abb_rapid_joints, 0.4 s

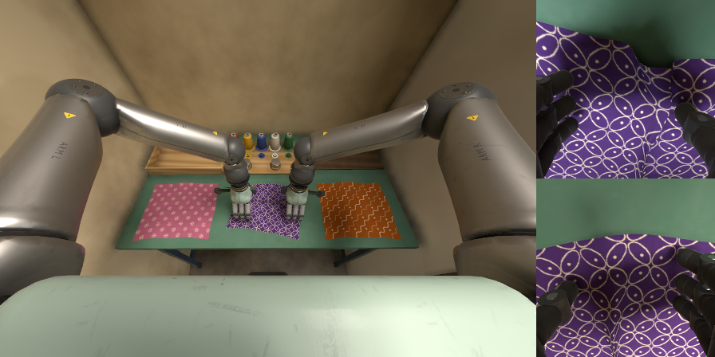R joints 92 21 -124 106 -57 -6 -5, 440 -102 830, -2 1 -100, -100 5 2, 84, tips 0 -51 145, 23 51 147, 0 50 147, -23 50 147. L joints 93 20 -125 105 -56 -5 -10, 445 96 828, -1 -1 -100, 100 -4 -1, 86, tips 0 53 145, 23 -51 146, 0 -51 147, -23 -50 147. Torso joints 781. Base. Head 0 56. Camera 124 0 1498, 56 0 -83, 0 -100 0
T_ROB_R: MoveAbsJ [92.2,21.4,-123.6,105.9,-57.5,-5.7,-5.0], vmax, fine, tool0;
T_ROB_R: g_MoveTo 84.3;
T_ROB_R: Set_thumb [0.0,-51.5,145.3];
T_ROB_R: Set_index [23.0,50.6,146.7];
T_ROB_R: Set_middle [0.0,50.5,146.5];
T_ROB_R: Set_ring [-23.0,50.0,146.7];
T_ROB_L: MoveAbsJ [93.0,19.5,-125.0,104.6,-55.9,-4.8,-9.9], vmax, fine, tool0;
T_ROB_L: g_MoveTo 86.3;
T_ROB_L: Set_thumb [0.0,52.8,144.9];
T_ROB_L: Set_index [23.0,-51.2,146.3];
T_ROB_L: Set_middle [0.0,-51.2,146.5];
T_ROB_L: Set_ring [-23.0,-50.4,146.5];
Set_torso [780.7];
Set_base [0.0,0.0,0.0];
Set_head [0.0,56.0];

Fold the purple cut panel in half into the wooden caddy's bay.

T_ROB_R: MoveAbsJ [92.2,21.3,-123.6,105.9,-57.4,-5.7,-5.0], vmax, fine, tool0;
T_ROB_R: g_MoveTo 85.8;
T_ROB_R: Set_thumb [0.0,-52.5,145.1];
T_ROB_R: Set_index [23.0,51.0,146.6];
T_ROB_R: Set_middle [0.0,50.9,146.4];
T_ROB_R: Set_ring [-23.0,51.2,146.7];
T_ROB_L: MoveAbsJ [93.1,19.7,-125.1,104.0,-55.9,-4.3,-10.5], vmax, fine, tool0;
T_ROB_L: g_MoveTo 86.8;
T_ROB_L: Set_thumb [0.0,53.3,144.8];
T_ROB_L: Set_index [23.0,-50.8,146.3];
T_ROB_L: Set_middle [0.0,-51.1,146.6];
T_ROB_L: Set_ring [-23.0,-50.8,146.5];
